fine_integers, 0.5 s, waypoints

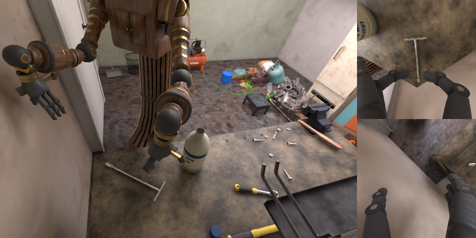R 680 -81 234, 0 0 -100, 0 100 0, 126, tips 0 -75 145, 23 74 147, 0 74 147, -23 74 147. L 672 464 196, 6 -15 -99, 99 -13 8, 27, tips 0 23 129, 23 -103 129, 0 -21 130, -23 -103 129. Camera 984 655 790, -67 -26 -70, -43 90 8
67990,-8122,23445,-4,31412,-8,12610,0,-7529,14510,2303,7361,14675,0,7361,14675,-2303,7361,14675,67197,46396,19597,22441,19647,-799,2705,0,2332,12863,2303,-10285,12900,0,-2144,13045,-2303,-10285,12900

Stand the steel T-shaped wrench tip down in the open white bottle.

67983,-8126,23454,-8,31415,-7,12610,0,-7528,14510,2303,7360,14675,0,7360,14675,-2303,7360,14675,68201,46661,15275,21374,21615,-1407,2682,0,2298,12854,2303,-10219,12873,0,-2131,13051,-2303,-10219,12873
